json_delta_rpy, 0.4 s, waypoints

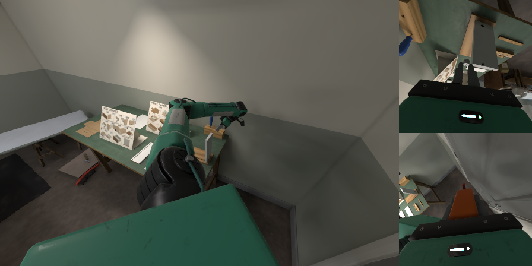R 320 -331 818, 50 24 -83, 28 -95 -11, 42. L 427 758 271, -45 36 -82, -62 -78 0, 13. Base. Head 72 37. Camera 80 80 807, 24 76 -61, 95 -30 0

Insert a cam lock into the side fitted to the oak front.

{"right": {"position": {"x": -0.2, "y": 0.9, "z": 1.0}, "rotation": {"roll": -0.1, "pitch": 0.0, "yaw": 0.0}, "grip": 0.29}, "left": {"position": {"x": -0.4, "y": 0.7, "z": -0.4}, "rotation": {"roll": -0.1, "pitch": -0.1, "yaw": 0.0}, "grip": 0.06}, "base": {"forward": -0.8, "left": -17.0, "turn_left": -3.3}, "head": {"pan": -0.1, "tilt": 0.0}}
